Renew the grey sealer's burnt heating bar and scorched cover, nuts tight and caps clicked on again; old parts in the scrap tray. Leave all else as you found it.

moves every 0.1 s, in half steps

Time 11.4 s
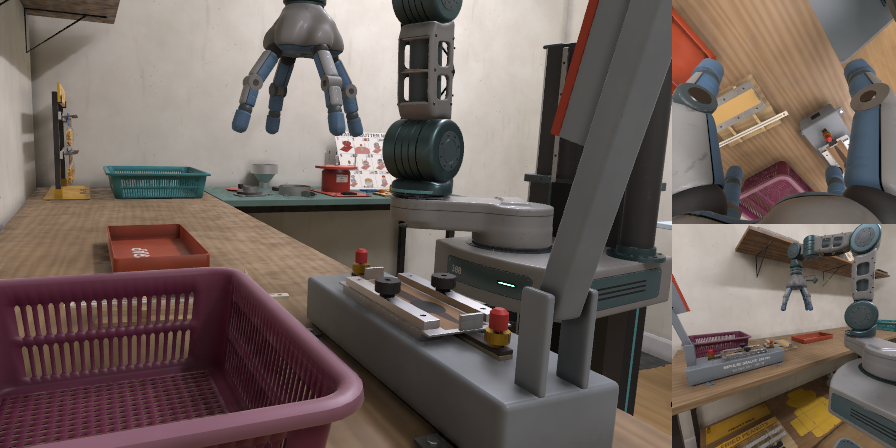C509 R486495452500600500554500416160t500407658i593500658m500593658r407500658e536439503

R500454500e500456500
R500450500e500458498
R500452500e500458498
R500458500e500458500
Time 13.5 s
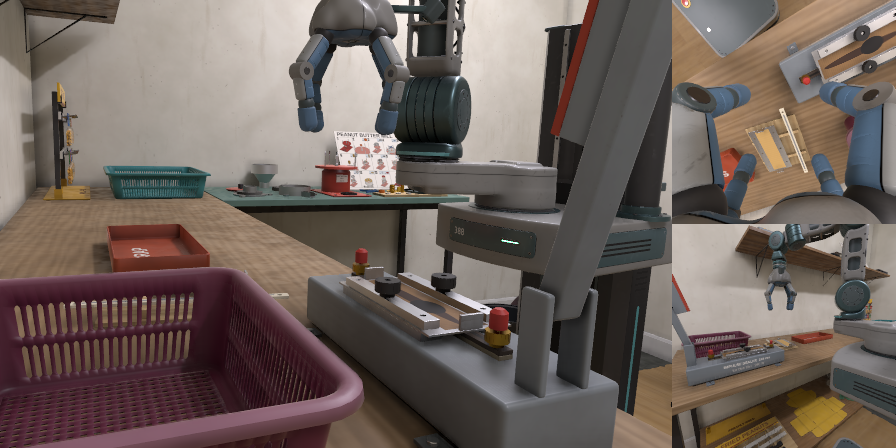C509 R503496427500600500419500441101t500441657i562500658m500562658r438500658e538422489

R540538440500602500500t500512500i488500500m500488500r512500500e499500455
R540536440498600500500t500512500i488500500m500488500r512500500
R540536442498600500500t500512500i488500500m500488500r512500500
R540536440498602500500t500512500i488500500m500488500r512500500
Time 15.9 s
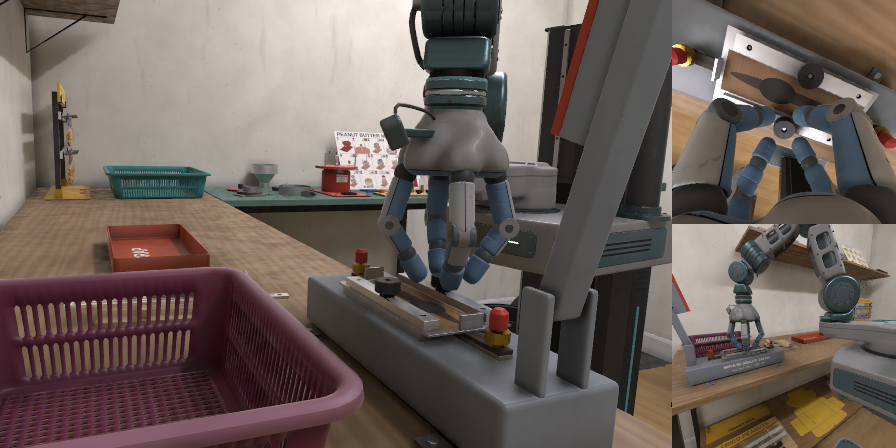C509 R527533391500600500498500600034t500473657i527500657m500527657r473500657e543426448

R500510500
R500504500
hold
hold
R500500500500496500500t500505500i496500500m500496500r504500500
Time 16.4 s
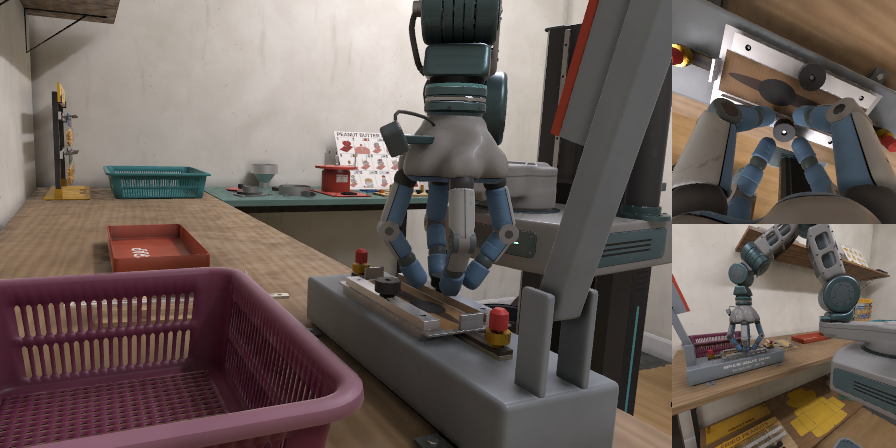C509 R527534391500600500497500600034t500473657i527500657m500527657r473500657e543426447

R500500500500492500500
R500500500500484500500t500505500i495500500m500495500r505500500
R500498500500474500500t500505500i495500500m500495500r505500500e493502507
R500498500500442500500t500505500i495500500m500495500r505500500
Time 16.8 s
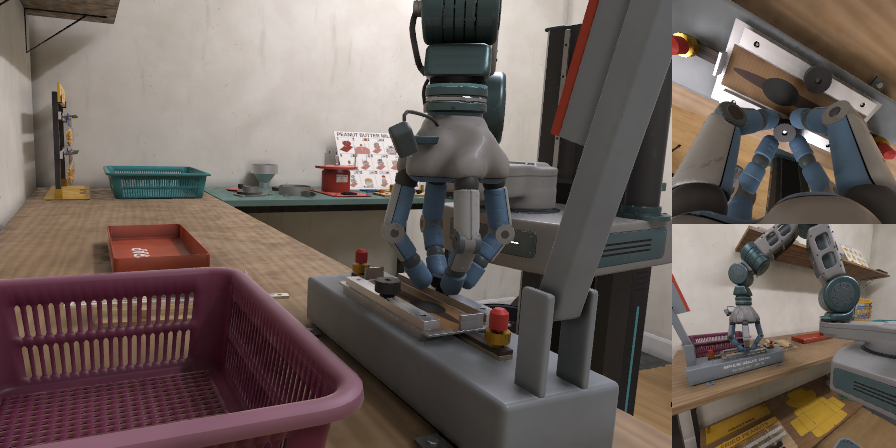C509 R528534391500600500485500599023t500479658i522500657m500522657r478500657e542427447

R498500502500410500500t500505500i495500500m500495500r505500500
R500500500500396500500t500501500i499500500m500499500r501500500
R500500500500392500500t500506497i493500496m500492496r507500496
R500502500500392500500t500510494i486500492m500485492r514500492
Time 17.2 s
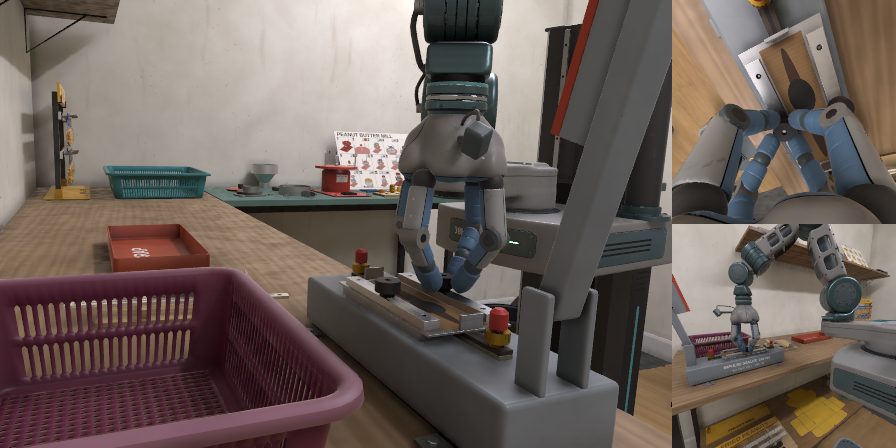C509 R527534391500600500423500564020t500481658i520500658m500520658r480500658e540427448

R500500500500392500500t500513493i482500490m500481490r518500490
R500500500500392500500r517500491
R500498500500392498500
R500498500500392498500i484500492
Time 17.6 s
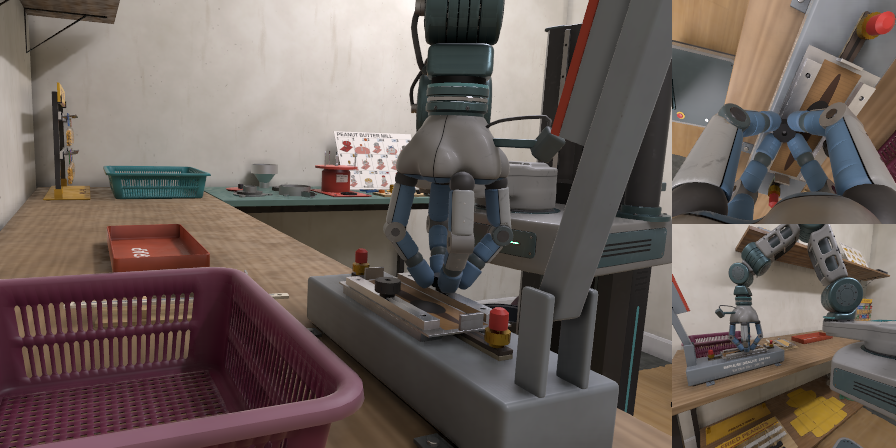C509 R528534391500600500401500489018t500482657i519500657m500519657r481500657e539428449

R498498500500392500500
R500498500498392500500
R500498500500392500500
R500498500500392500500
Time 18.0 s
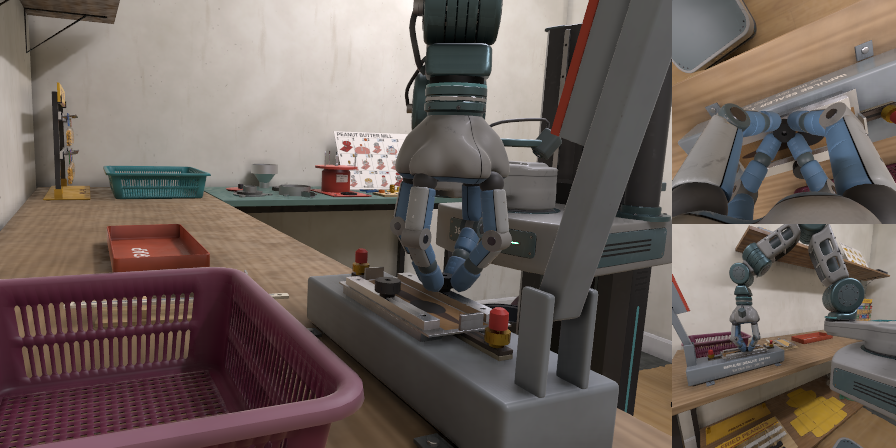C509 R527534391500600500440500420018t500482657i519500657m500519657r482500657e538429450

R500498498500392500500
R500498498500392500500
R500498498500392500500
R500498498500392500500
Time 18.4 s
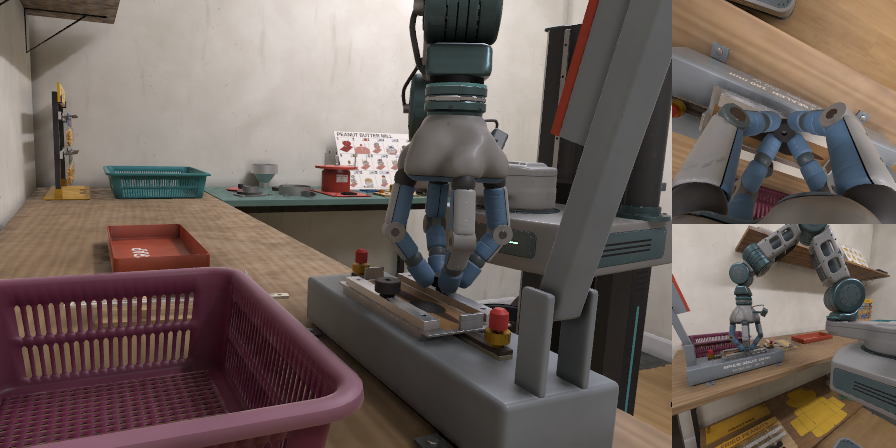C509 R527534391500600500516500401018t500482657i519500657m500519657r481500657e537429451

R500498500500392500500
R500498500500392500500
R500498500500392500500
R502498500500392500500
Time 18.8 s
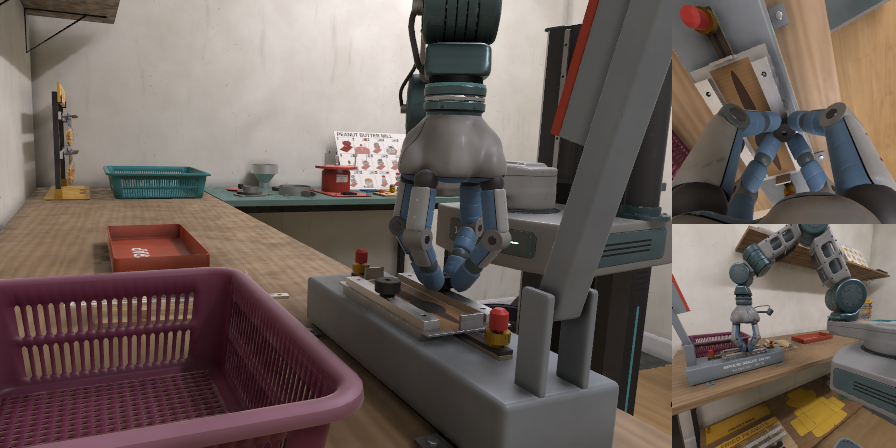C509 R527534391500600500582500443018t500482657i519500657m500519657r482500657e536430451

R502498500500392500500
R502498500500392500500
R502498500500392500500e495508507
R502498500500392500500
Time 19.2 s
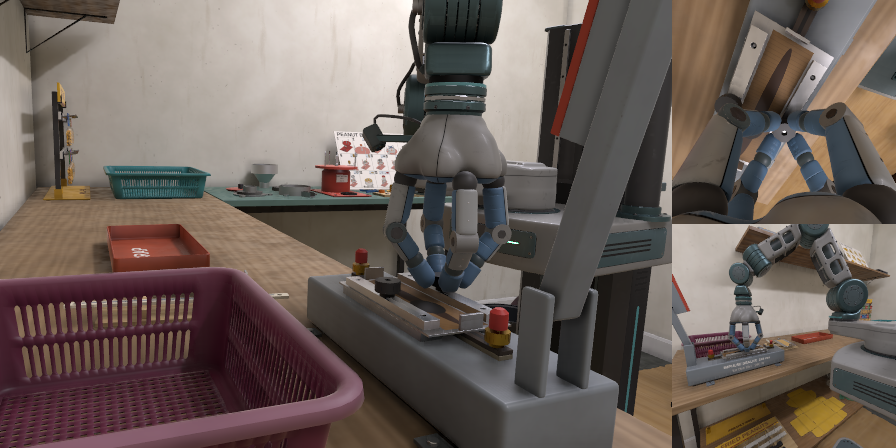C509 R527534391500600500598500520018t500482657i519500657m500519657r482500657e535431452

R502498500500392500500
R500498500500392500500
R500498500498400500500
R500498500498436500500
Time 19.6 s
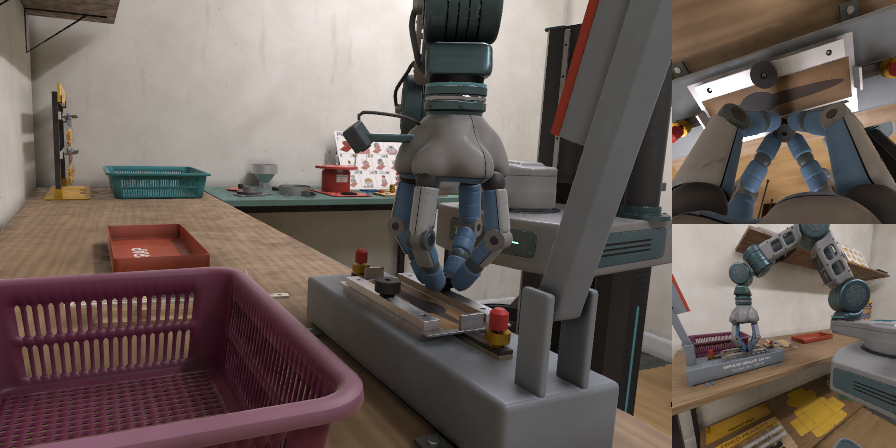C509 R527534391500600500555500583018t500482657i519500657m500519657r482500657e535432452

hold
hold
hold
R500498500500504500500t500506497i492500496m500491495r508500496
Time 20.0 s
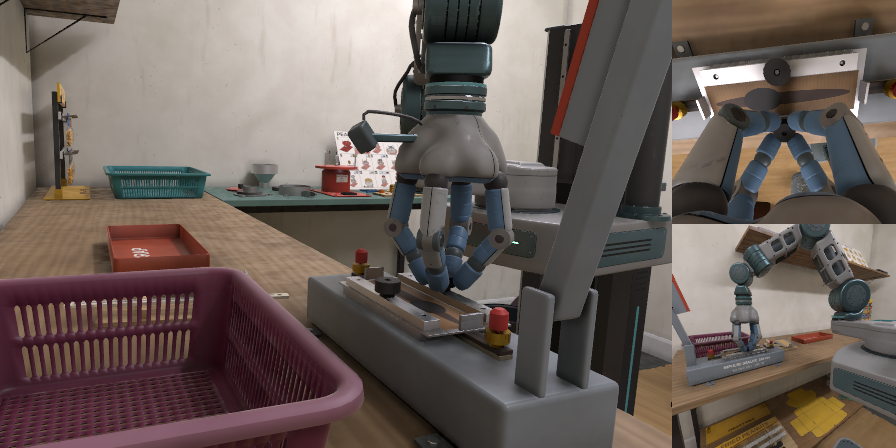C509 R527534391500600500546500589018t500482657i519500657m500519657r482500657e535432452

R500498500500510500500t500499500i501500500m500501500r501500500
R500498500500522500500t500498500i502500500m500502500r498500500
R500498500500536500500t500496500i504500500m500504500r496500500
R500500502500564500500t500494500i505500500m500505500r494500500
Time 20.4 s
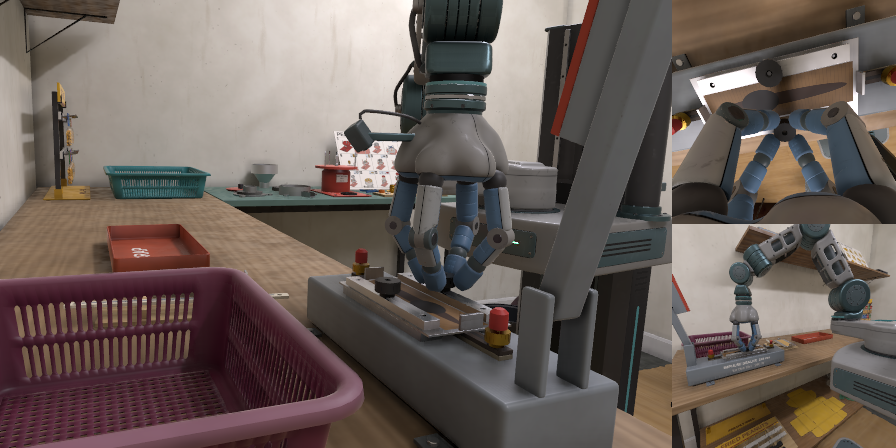C509 R527534391500600500560500580023t500480657i521500657m500522657r479500657e535432452

R502500502500590500500
R502500500500602500500t500497500i502500500m500502500
R500500500502606500500
R500502500502606500500
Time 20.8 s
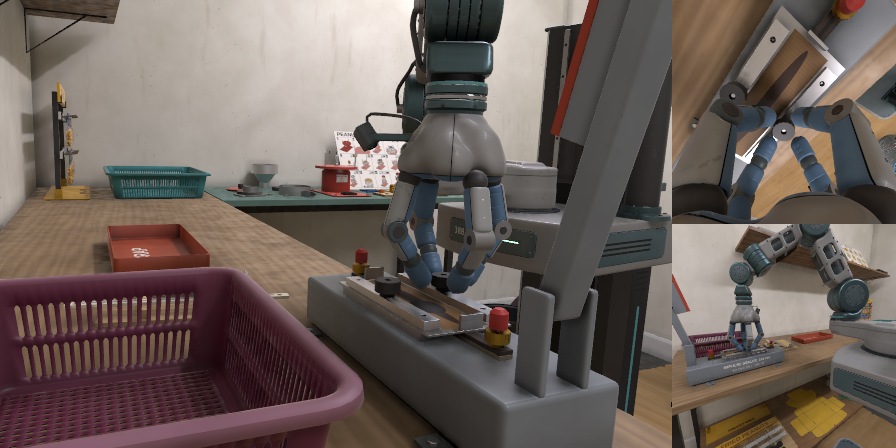C509 R528534391500600500595500530031t500475657i525500657m500525657r475500657e536431452

R498500500500604500500
R500500500500604500500
R500500500500604500500
R500500500500604500500
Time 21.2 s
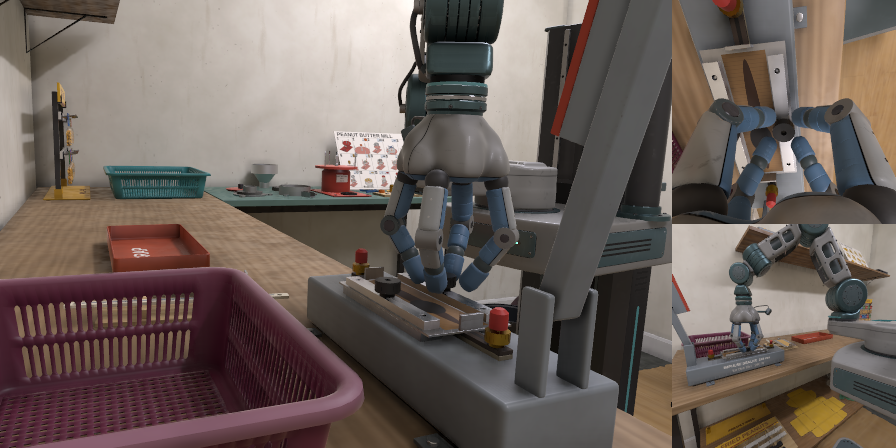C509 R527534391500600500584500446031t500475657i525500657m500525657r474500657e536430451

R500500500500606500500e500500502
R500500502500606500500
R500500502500604500500
R500500498500604500500
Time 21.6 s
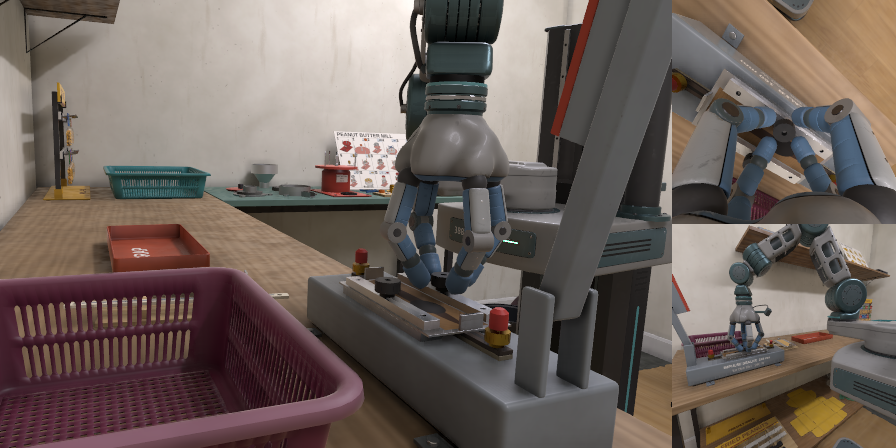C509 R527534391500600500530500405031t500475657i525500657m500525657r474500657e537430451

R500500498500604500500
R500500500500604500500
R500500502500604500500
R500500502500606500500
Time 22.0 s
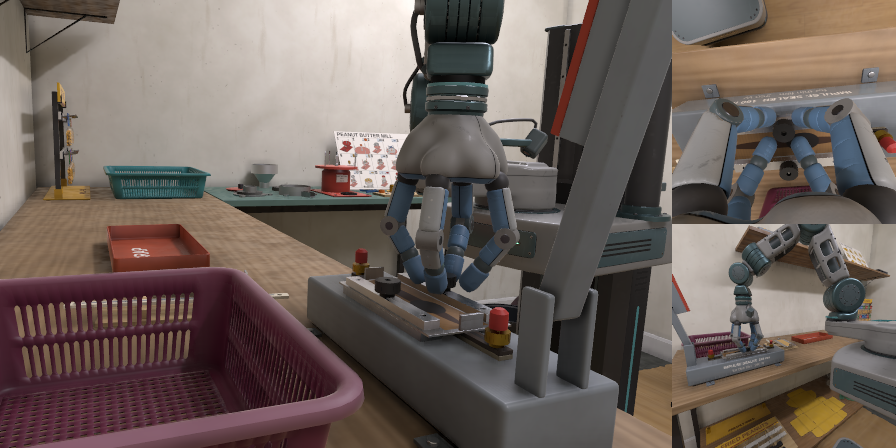C509 R527534391500600500446500416031t500475657i525500657m500525657r474500657e538429450

R500500500498606500500
R500500500498604500500
R500500500500604500500
R500500500500604500500
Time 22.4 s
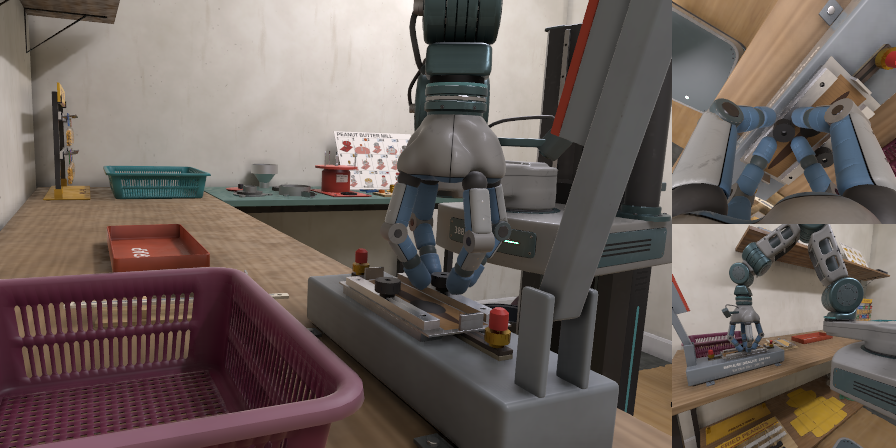C509 R527534391500600500402500479031t500475657i525500657m500525657r474500657e539428449

R500500500500604500500e500500498
R500500500500606500500
R500500502500606500500
R500500500500604500500
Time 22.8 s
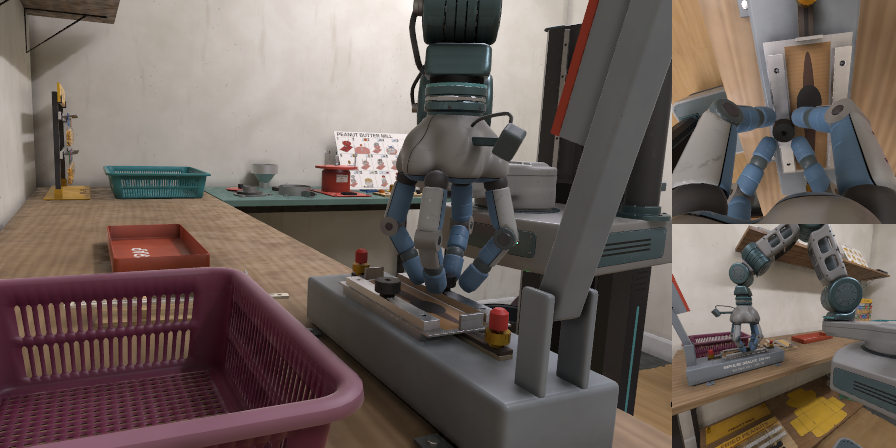C509 R527534391500600500416500555031t500475657i525500657m500525657r474500657e540427449

R500500500500604500500
R500500500500604500500
R500500500500598500500
R500500500500562500500
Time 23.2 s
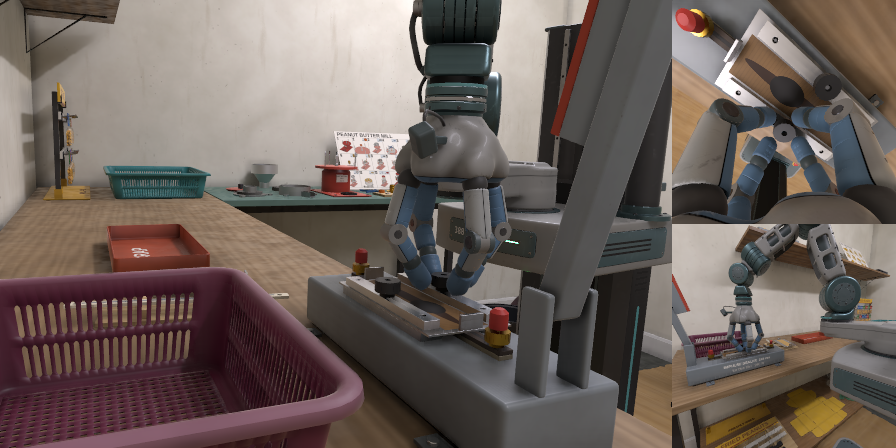C509 R527534391500600500478500597031t500475657i525500657m500525657r474500657e542427447

hold
hold
hold
R500500500500496500500t500505500i496500500m500495500r504500500
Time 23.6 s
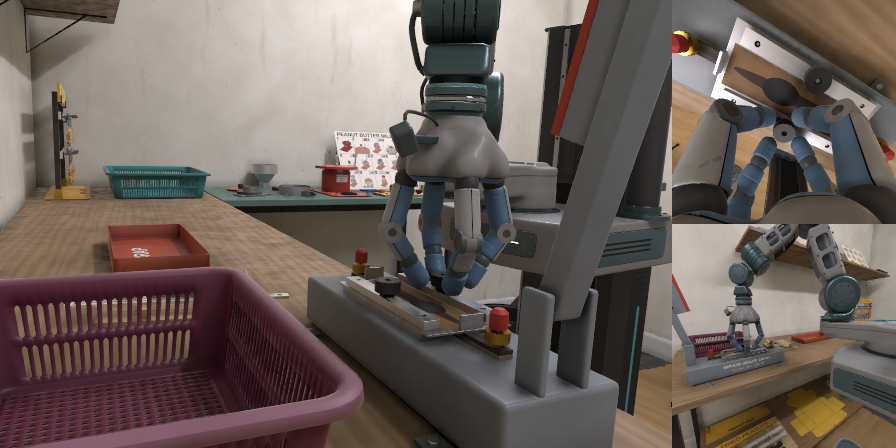C509 R527534391500600500487500599031t500475657i525500657m500525657r474500657e542427447

R500500500500492500500
R500500500500484500500t500505500i496500500m500495500r504500500
R500500500500474500500t500505500i496500500m500495500r504500500
R500498500500444500500t500505500i496500500m500495500r504500500
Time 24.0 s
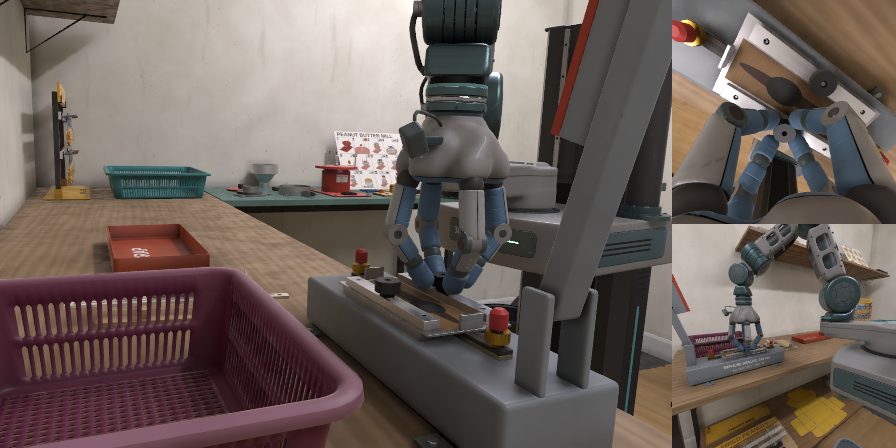C509 R527534391500600500475500597021t500480658i521500657m500520658r479500657e542427447

R500498500500412500500t500500499i501500500m500500499r504500500
R500500500500396500500t500502499i499500500m500498499r501500500
R500500500500394500500t500506497i492500497m500490496r506500497
R498500500500394500500t500511495i485500493m500483492r513500493
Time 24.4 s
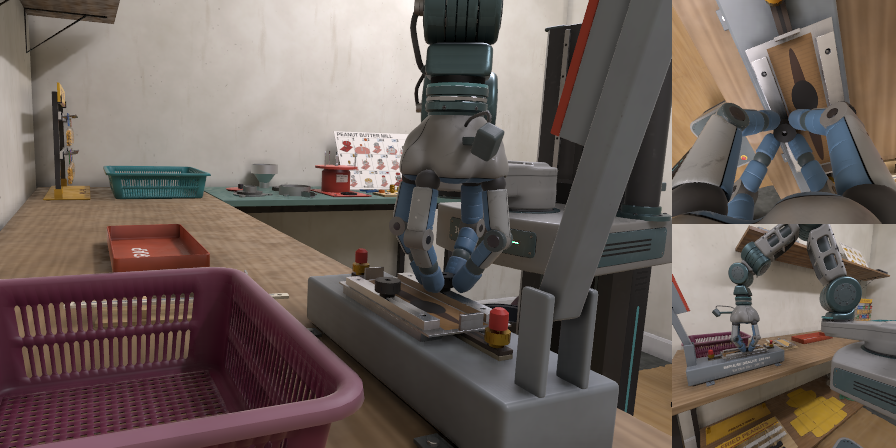C509 R528534391500600500418500557020t500481657i520500658m500520658r481500657e540427448

R498500500500394500500t500513493i481500490m500479489r518500490
R500498500500394500500t500513494m500480490r517500491
R500498500500394500500i483500491
R500498500500394498500
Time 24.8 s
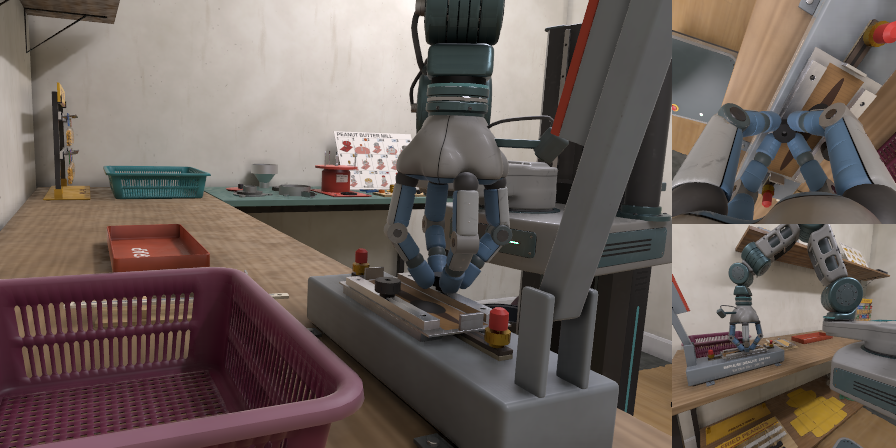C509 R527534391499600500400499491017t500482657i519500657m500519658r482500657e539428449

R500498500500394498500
R500498500500392500500e488508508
R500498500500392500500
R500498500500394500500
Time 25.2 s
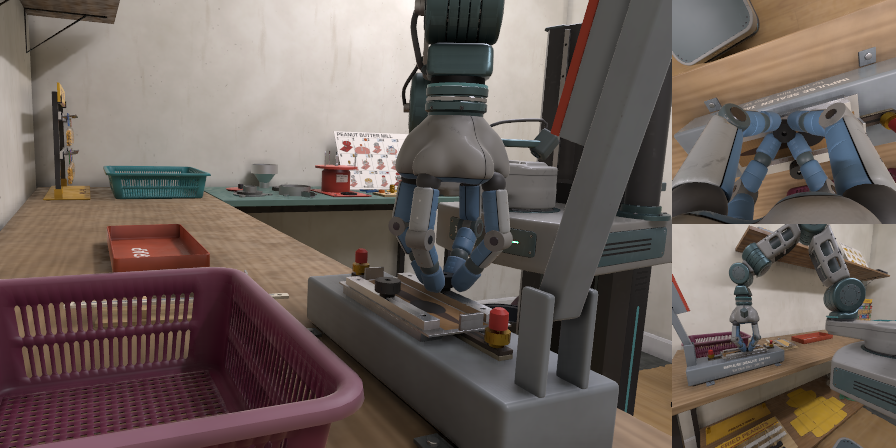C509 R527534391500600500445500416017t500482657i519500657m500519658r482500657e537429450

R500498498500394500500
R500498500500394500500
R500498500500394498500
R500498498500394500500
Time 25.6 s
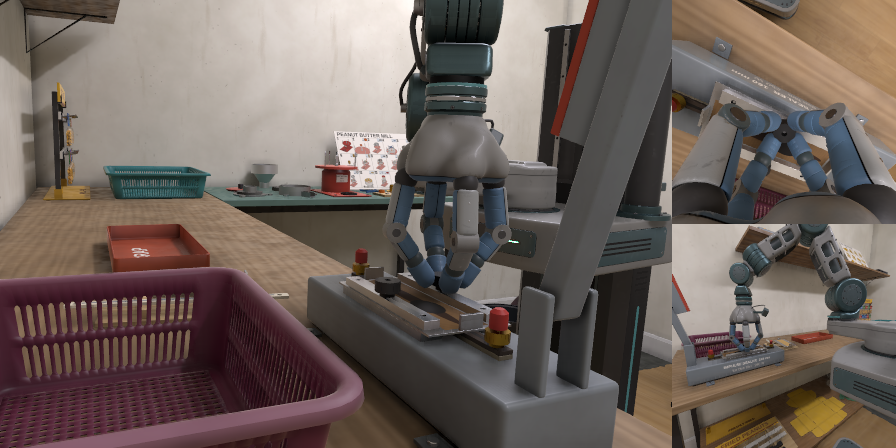C509 R527534391500600500521500402017t500482657i519500657m500519658r482500657e536430451

R500498500500394500500
R500498500500394500500
R500498500500394500500
R502498500500394500500
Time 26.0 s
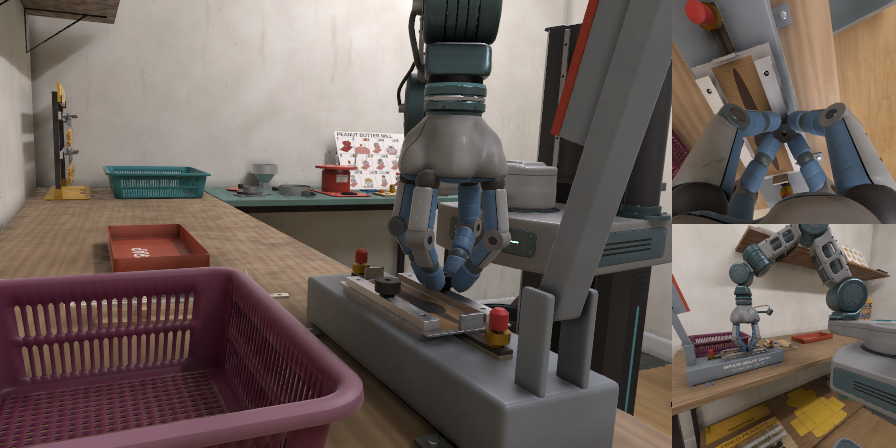C509 R527534391500600500584500446017t500482657i519500657m500519658r482500657e536431451

R502498500500394500500
R502498500500394500500
R502498500500394500500
R500498500500392500500
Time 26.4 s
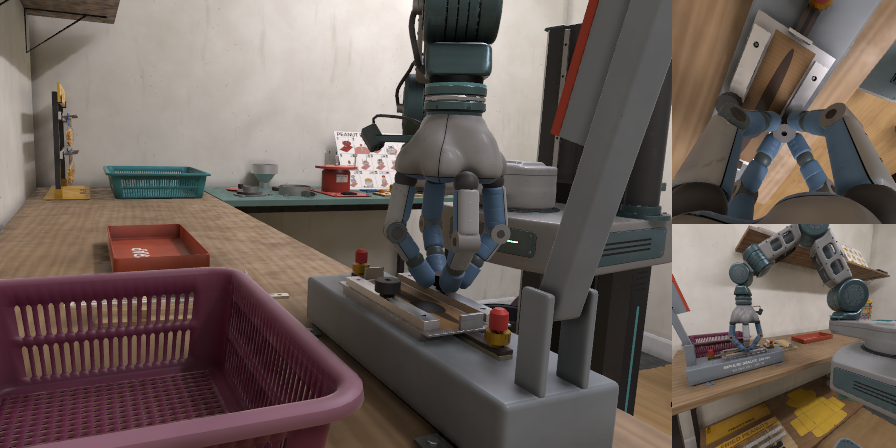C509 R527534391500600500597500522017t500482657i519500657m500519658r482500657e535431452

R500498500500392500500
R502498500500394500500
R502498500498402500500
R500498500498438500500
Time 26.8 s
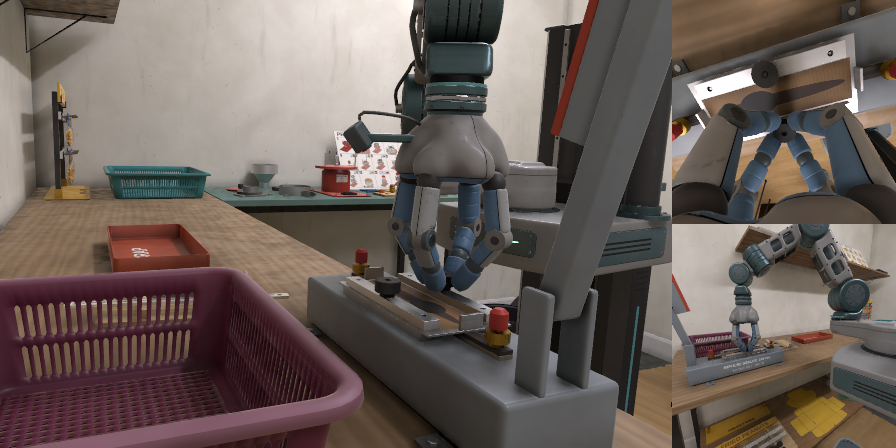C509 R527534391500600500554500584017t500482657i519500657m500519658r482500657e535432452

R500498500500478500500
hold
R500498500500500500500
hold
Rt500509496i487500494m500485493r512500494
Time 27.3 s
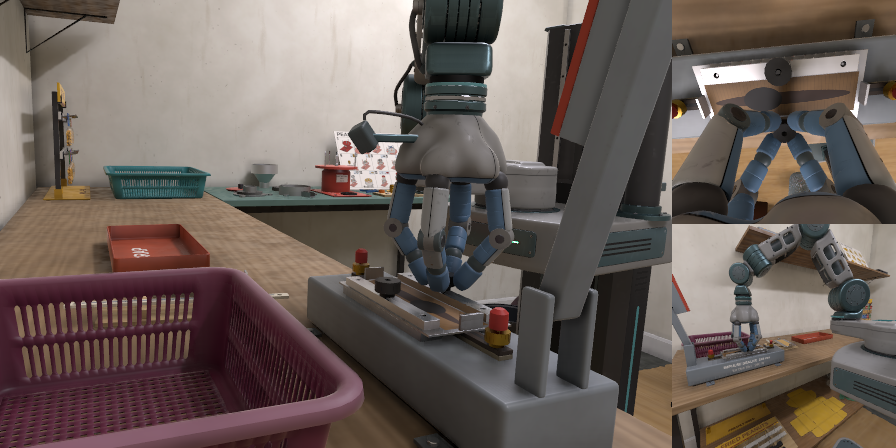C509 R527534391500600500545500589017t500482657i519500657m500519658r482500657e535432452

R500498500500504500500t500503499i496500498m500495498r504500498
R500498500500510500500t500499500i501500500m500501500r499500500
R500498500500522500500t500497500i503500500m500503500r497500500
R500500502500536500500t500495500i505500500m500505500r495500500
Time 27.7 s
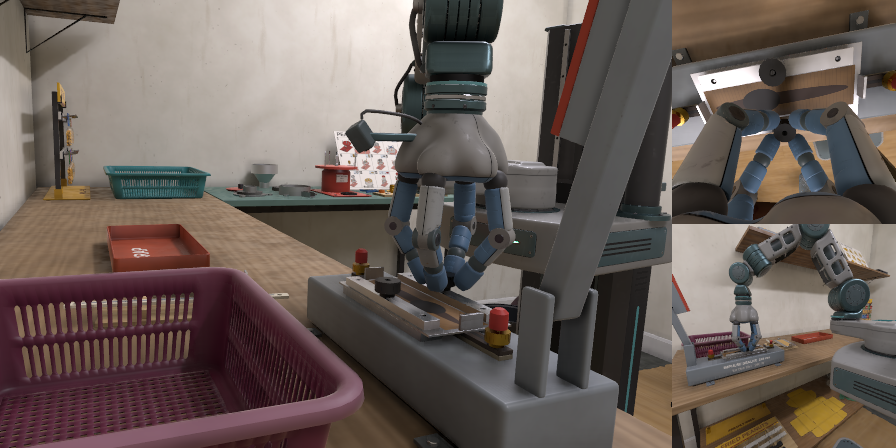C509 R527534391500600500555500583023t500480657i521500657m500521658r479500657e535432452

R500500502500566500500t500494500i506500500m500506499r494500500
R500500500500596500500i503500500m500504499r496500500e500502502
R500500500500610500500t500498500
R500500502500612500500
